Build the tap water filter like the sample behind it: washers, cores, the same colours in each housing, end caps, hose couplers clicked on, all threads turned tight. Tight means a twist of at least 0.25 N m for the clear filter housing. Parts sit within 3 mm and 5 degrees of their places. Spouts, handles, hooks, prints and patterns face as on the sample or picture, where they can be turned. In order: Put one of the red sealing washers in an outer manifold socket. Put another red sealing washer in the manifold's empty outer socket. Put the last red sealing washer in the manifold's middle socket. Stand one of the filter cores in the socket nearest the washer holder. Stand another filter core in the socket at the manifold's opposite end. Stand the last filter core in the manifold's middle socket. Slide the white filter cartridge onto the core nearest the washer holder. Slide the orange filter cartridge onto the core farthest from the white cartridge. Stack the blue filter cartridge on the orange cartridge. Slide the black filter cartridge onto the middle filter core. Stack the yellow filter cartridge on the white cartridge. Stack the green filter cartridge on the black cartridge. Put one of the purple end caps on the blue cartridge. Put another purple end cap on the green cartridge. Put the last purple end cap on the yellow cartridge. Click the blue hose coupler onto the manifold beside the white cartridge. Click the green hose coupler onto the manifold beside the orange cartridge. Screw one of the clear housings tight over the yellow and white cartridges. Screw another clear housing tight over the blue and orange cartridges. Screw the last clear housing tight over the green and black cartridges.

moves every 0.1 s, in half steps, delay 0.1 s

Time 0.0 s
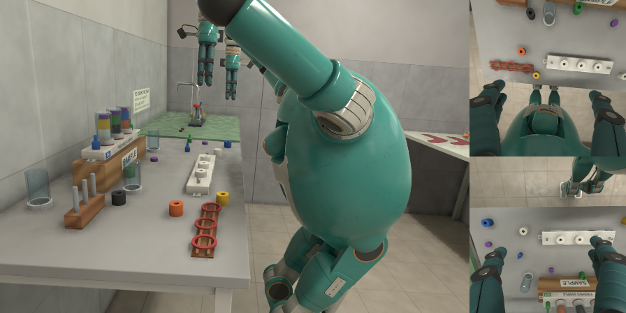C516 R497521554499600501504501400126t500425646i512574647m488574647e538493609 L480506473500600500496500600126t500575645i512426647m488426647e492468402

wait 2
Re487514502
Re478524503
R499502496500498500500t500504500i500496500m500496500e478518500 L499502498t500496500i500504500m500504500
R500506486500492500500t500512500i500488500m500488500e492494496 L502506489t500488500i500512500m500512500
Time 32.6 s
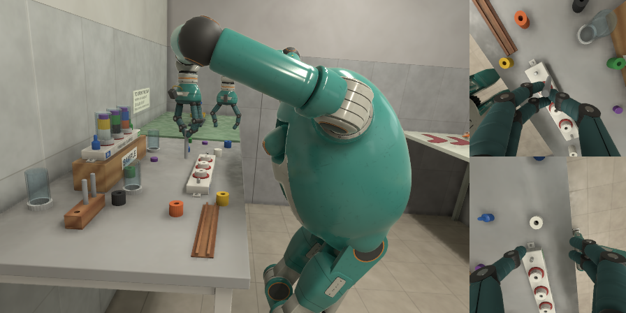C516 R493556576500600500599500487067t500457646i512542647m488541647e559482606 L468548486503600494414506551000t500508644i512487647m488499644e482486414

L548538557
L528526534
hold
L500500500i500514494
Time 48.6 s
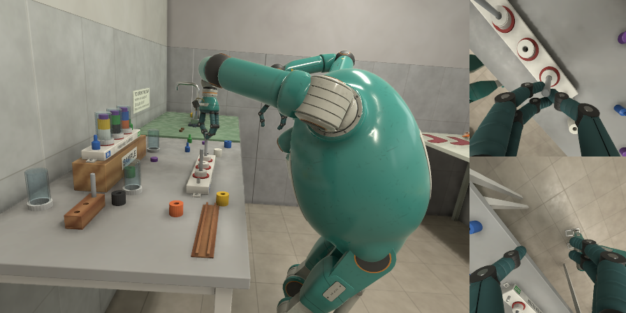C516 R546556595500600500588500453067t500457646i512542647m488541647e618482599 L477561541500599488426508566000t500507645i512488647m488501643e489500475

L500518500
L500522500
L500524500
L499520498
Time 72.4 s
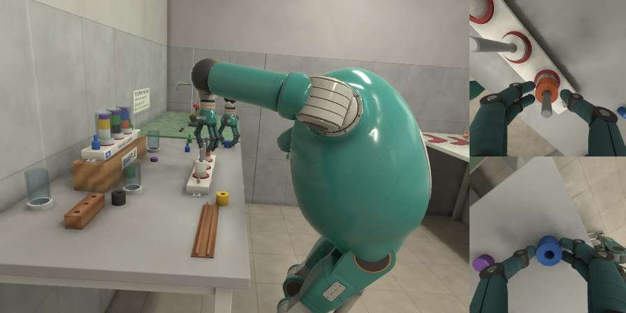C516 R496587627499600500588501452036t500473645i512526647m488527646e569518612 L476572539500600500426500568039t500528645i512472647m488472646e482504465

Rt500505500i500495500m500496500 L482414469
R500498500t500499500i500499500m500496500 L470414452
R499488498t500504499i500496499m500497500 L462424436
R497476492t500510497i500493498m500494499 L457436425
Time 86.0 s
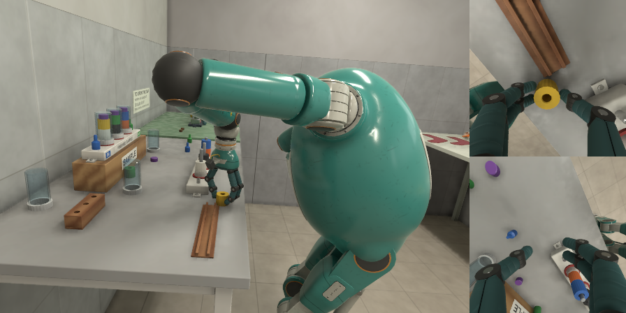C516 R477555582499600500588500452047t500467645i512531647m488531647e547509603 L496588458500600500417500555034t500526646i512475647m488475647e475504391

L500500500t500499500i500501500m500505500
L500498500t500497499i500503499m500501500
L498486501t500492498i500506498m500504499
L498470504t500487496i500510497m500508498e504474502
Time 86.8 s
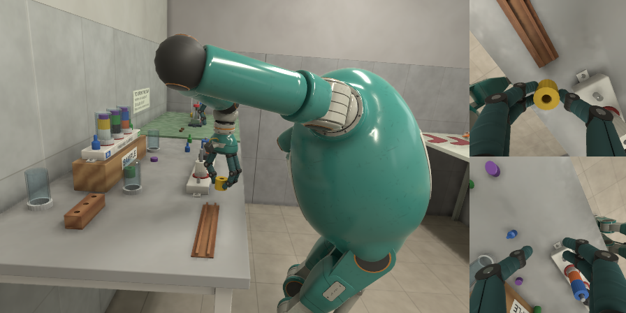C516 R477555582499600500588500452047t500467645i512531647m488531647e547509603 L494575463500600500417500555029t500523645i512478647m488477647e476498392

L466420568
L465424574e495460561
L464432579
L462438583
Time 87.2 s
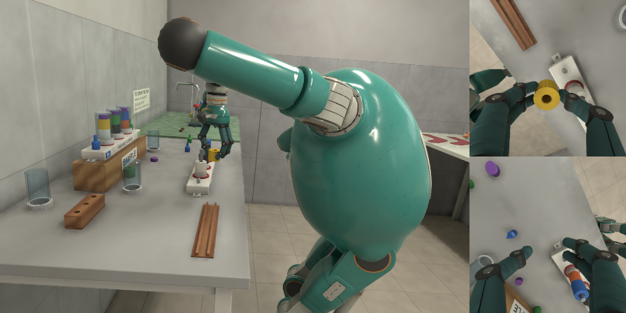C516 R477555582500600500588500452047t500467645i512531647m488531647e547509603 L487558478500600500417500555029t500523645i512478647m488477646e474489403

L461452582
L464468575
L475490556
L485510532
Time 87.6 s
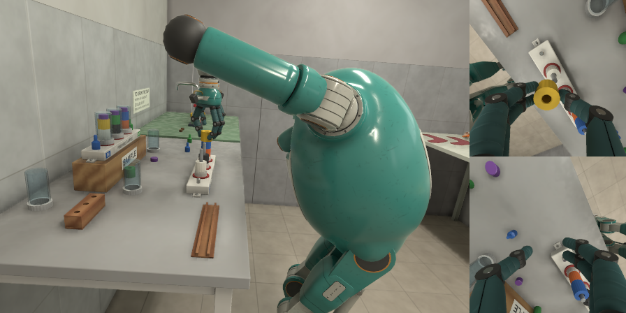C516 R477555582500600500588500452047t500467645i512531647m488531647e547509603 L479549495501600500417500556029t500523645i512478647m488477646e473486418

L493514512
hold
hold
L500500500
L499502498
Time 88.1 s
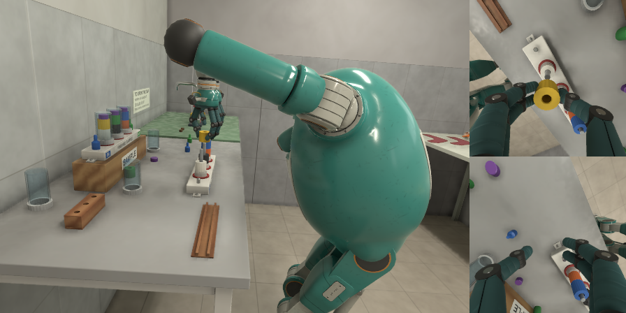C516 R477555582499600500588500452047t500467645i512531647m488531647e547509603 L478551497500600500417500555029t500523645i512478647m488477646e473487422

L492514488
L487526480499500498500
L489526483
L496522493
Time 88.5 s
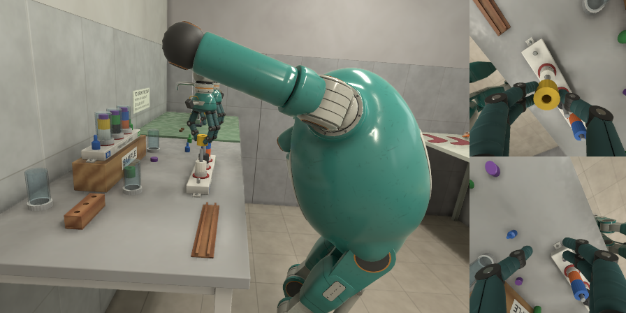C516 R477555582499600500588500452047t500467645i512531647m488531647e547509603 L476553495501600500417500555029t500523645i512478647m488477646e472489420

L500518500
L501518502
L500524500
L500532500
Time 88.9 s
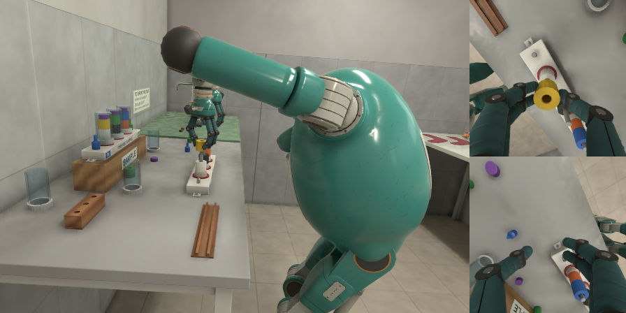C516 R477555582499600500588500452047t500467645i512531647m488531647e547509603 L476558494501600500417501555029t500523645i512478647m488477646e472491420

L500538500
L500538500
L502530499
L500518500
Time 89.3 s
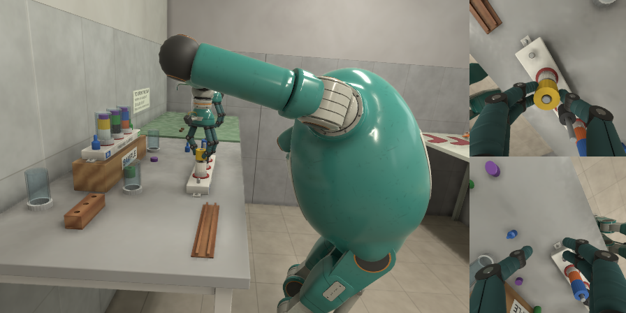C516 R477555582500600500588500452047t500467645i512531647m488531647e547509603 L476566494501600500417501555029t500523645i512478647m488477646e471495420

hold
L500502500
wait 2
L500500500t500493498i500506499m500505499
L500498500t500499500i500501500m500501500
L500496500t500501500i500498500m500499500
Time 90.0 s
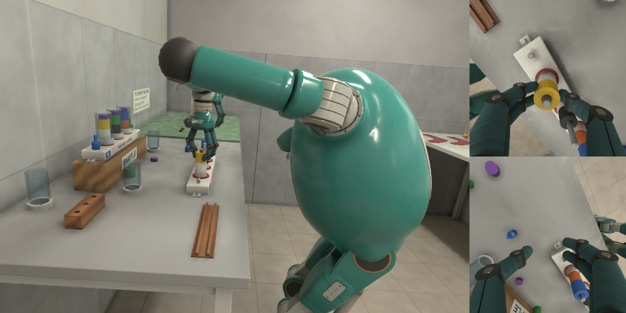C516 R477555582499600500588500452047t500467645i512531647m488531647e547509603 L476568494501600500417501555029t500524645i512478647m488477646e470496421

L500492500t500502500i500497500m500497500
L500484500t500503500i500496500m500496500
L499476498t500507500i500493500m500493500
L493466493
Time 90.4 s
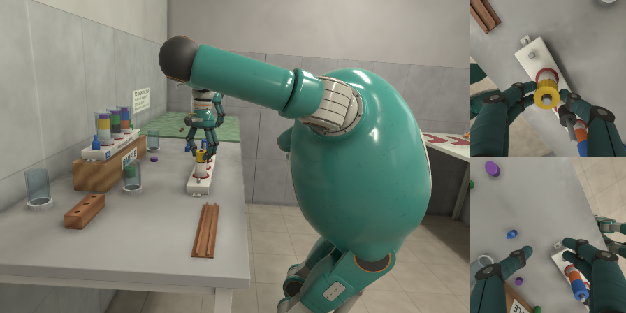C516 R477555582500600500588500452047t500467645i512531647m488531647e547509603 L476567494501600500417501555034t500526646i512475647m488475647e470495420

L485460481e507474478
L470466460
L454474439
L451484434
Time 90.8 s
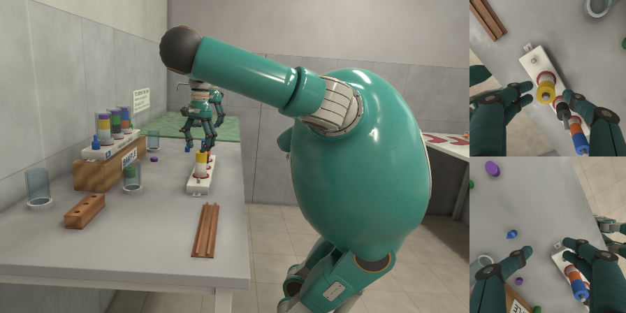C516 R477555582499600500588500452047t500467645i512531647m488531647e547509603 L472558490501600500417500555046t500532646i512469647m488469647e472491415

L457490442501502502500
L470496460499502503500
L482500473
L492500488
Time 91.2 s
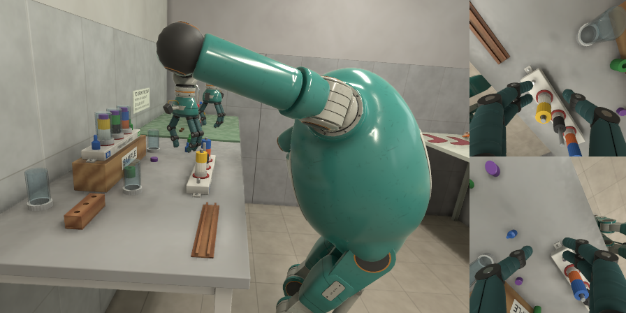C516 R477555582499600500588500452047t500467645i512531647m488531647e547509603 L464556478500600501417500556047t500532646i512469647m488468647e474491403

hold
hold
hold
B501500500
B508497496
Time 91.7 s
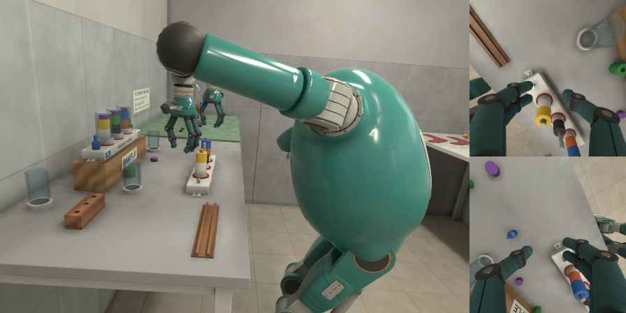C516 R477555582500600500588500452047t500467645i512531647m488531647e547509603 L463556476500600500417500556047t500532646i512469647m488468647e474491402

B521492488
B535486480
B546482474
B552479471
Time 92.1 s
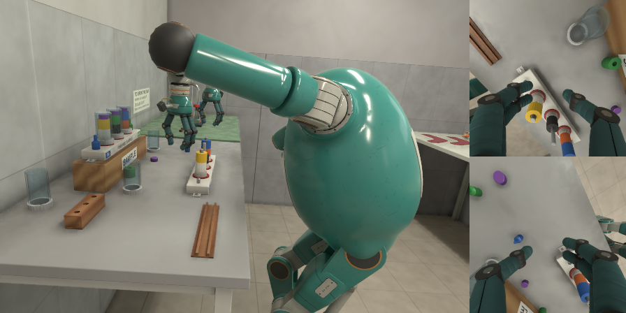C516 R475554587499600500587501450047t500467645i512531647m488531647e545509610 L459555482499600500419499558047t500532646i512469647m488468647e465491411

B552479471
B547481473
B538485478
B526490485
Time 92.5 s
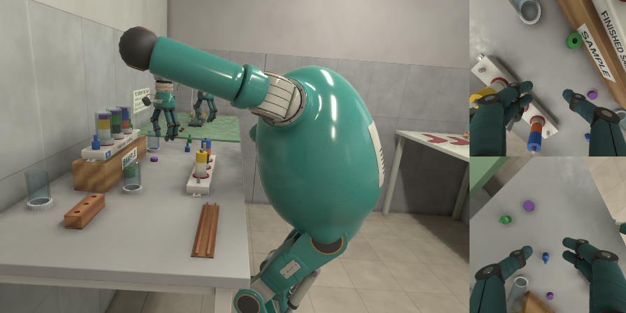C516 R466556616500600500582500442047t500467645i512531647m488531647e539509628 L440556512500600500424500565047t500532646i512469647m488468647e443491437

B511495494
hold
R506494494
hold
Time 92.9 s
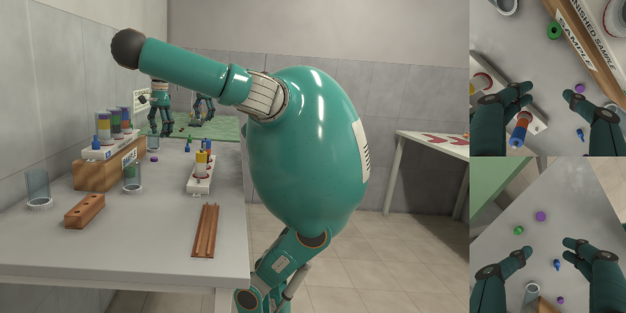C516 R465556624500600499580500440047t500467645i512531647m488531647e538509634 L435556521500600500426500567047t500532646i512469647m488468647e436491446

hold
hold
hold
hold
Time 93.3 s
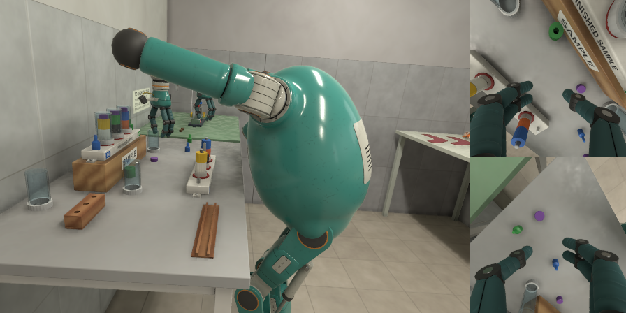C516 R465555623500600500580500440047t500467645i512531647m488531647e538509634 L436556520500600500426500567047t500532646i512469647m488468647e437491445

R502506506 L498500497502482499500m500501500
R501514516 L494500494503460498500
R503528529 L488500489505436497500
R503542537 L484500484505420497500
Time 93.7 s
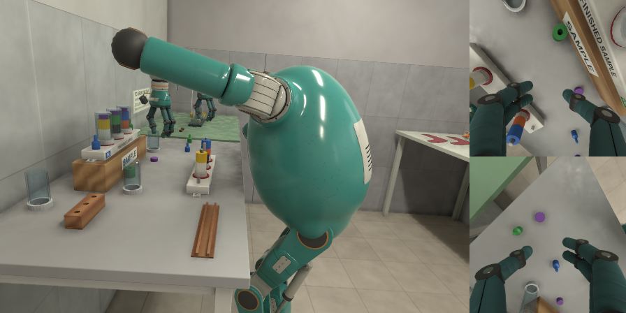C516 R465557625500600500580500440047t500467645i512531647m488531647e538510634 L435556520500600501417500556046t500532646i512469647m488469647e437491444

R505560540 L478500478506412498500
R504572538 L473500475507412500500e510488462
R505574528 L468500471507412500500
R503570519 L465500466508410502500
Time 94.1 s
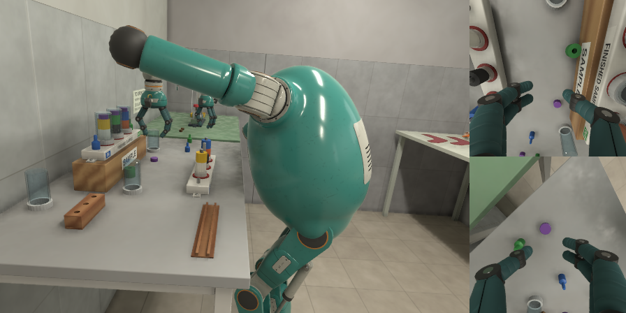C516 R466566632500600499580500440047t500467645i512531647m488531647e540515635 L432556516500600505400500506046t500532646i512469647m488469647e438490437

R501552509 L461504464507410503500
R501536502 L460508462507412503500
R500518500501500502500 L463512462506410506500
L465516466504412507500e507494481
